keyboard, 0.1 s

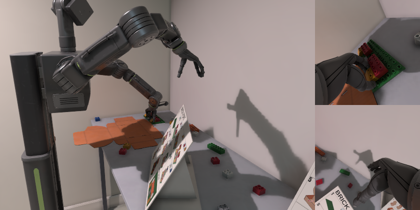R 141 161 1057, 0 100 0, 97 0 26, 81, tips 13 -10 103, 18 89 104, 3 90 105, -11 90 102, -24 88 86. L -36 547 1571, 0 100 0, 35 0 -94, 30, tips 12 -16 104, 20 -59 105, 5 -59 105, -9 -36 47, -19 -35 43. Base. Camera 570, 0 27 96, 100 0 0

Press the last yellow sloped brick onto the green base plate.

L> d1 r10 z11 thumb 1 6 -1 index 0 -8 0 middle 0 -6 0 ring 0 1 3 little 0 1 3
